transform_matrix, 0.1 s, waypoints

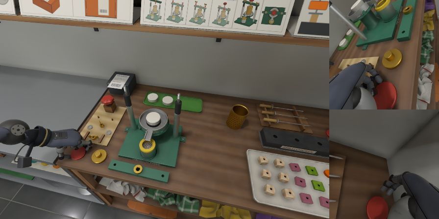R 597 -666 34, 0 0 -100, 81 -58 0, 61, tips 15 9 125, 24 84 125, 6 85 125, -10 40 66, -21 39 60. L 387 378 3, -1 1 -100, -57 82 1, 36, tips 15 -12 112, 15 -82 113, 6 -44 74, -10 -41 66, -21 -40 59. Base. Camera 129 9 572, 68 8 -73, 11 -99 0
right matrix: 0.581 0.814 -0.004 0.597 0.814 -0.581 0.002 -0.666 -0.001 -0.004 -1.000 0.034; gripper: 0.061; thumb: 0.015 0.009 0.125; index: 0.024 0.084 0.125; middle: 0.006 0.085 0.125; ring: -0.010 0.040 0.066; little: -0.021 0.039 0.060
left matrix: -0.823 -0.568 -0.006 0.387 -0.568 0.823 0.010 0.378 -0.001 0.011 -1.000 0.003; gripper: 0.036; thumb: 0.015 -0.012 0.112; index: 0.015 -0.082 0.113; middle: 0.006 -0.044 0.074; ring: -0.010 -0.041 0.066; little: -0.021 -0.040 0.059
base: 0.000 0.000 0.000

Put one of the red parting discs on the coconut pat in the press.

right matrix: 0.581 0.814 -0.003 0.596 0.814 -0.581 -0.007 -0.666 -0.008 0.001 -1.000 0.033; gripper: 0.060
left matrix: -0.827 -0.563 -0.003 0.387 -0.563 0.827 0.005 0.378 0.000 0.006 -1.000 0.003; gripper: 0.028; thumb: 0.016 -0.018 0.107; index: 0.016 -0.076 0.108; middle: 0.006 -0.044 0.075
base: 0.000 0.000 0.001
